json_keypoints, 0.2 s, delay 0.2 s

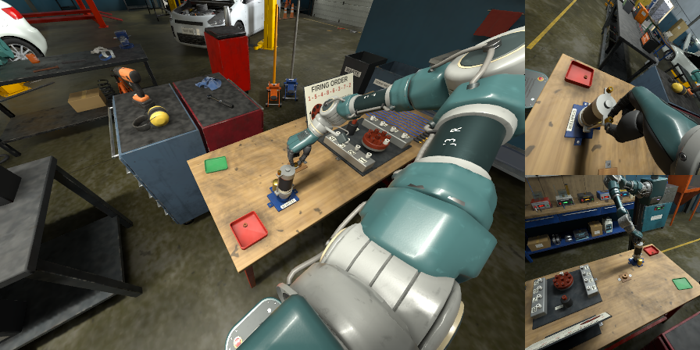R 401 -442 1060, -1 1 -100, 45 90 0, 1, tips 14 35 124, 16 58 126, 6 45 63, -10 41 56, -22 41 51. Base. Head -38 50. Camera 112 -55 1550, 50 -39 -77, -62 -79 0
{"arm": {"points": [401.7, -443.0, 1180.0, 396.0, -451.8, 1060.0, 405.6, -432.6, 1060.0], "thumb": [14.3, 34.8, 124.0], "index": [15.8, 57.6, 125.6], "middle": [6.4, 44.8, 63.0], "ring": [-9.9, 41.3, 56.4], "little": [-21.6, 41.3, 51.3]}, "base": [0.0, 0.0, 0.000], "head": [-0.664, 0.874]}

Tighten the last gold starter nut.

{"arm": {"points": [400.2, -443.1, 1179.9, 390.9, -444.8, 1059.9, 410.5, -440.8, 1060.0], "thumb": [17.2, 46.6, 120.1], "index": [18.0, 44.3, 120.8], "middle": [6.3, 45.3, 62.8], "ring": [-10.1, 43.5, 55.3], "little": [-21.3, 41.3, 51.3]}, "base": [0.0, -0.1, 0.000], "head": [-0.661, 0.873]}
